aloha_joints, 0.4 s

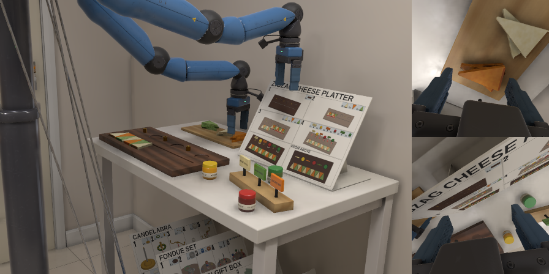R joints -15 64 40 0 -103 15, 716 -44 272, 0 0 -100, 0 -100 0, 94. L joints 0 39 51 0 -90 129, 652 212 61, 0 0 -100, 78 63 0, 85. Torso joints 782. Base. Camera -23 -1486 520, 30 92 -26, 95 -30 2
[-0.007, 0.672, 0.889, -0.003, -1.564, 2.254, 0.90, -0.263, 1.110, 0.694, 0.000, -1.804, 0.264, 1.00, 0.782, 0.000, 0.000, 0.000]

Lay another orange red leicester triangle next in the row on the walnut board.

[-0.009, 0.690, 0.804, -0.003, -1.498, 2.309, 0.90, -0.263, 1.110, 0.696, 0.000, -1.805, 0.264, 1.00, 0.782, 0.000, 0.000, 0.000]
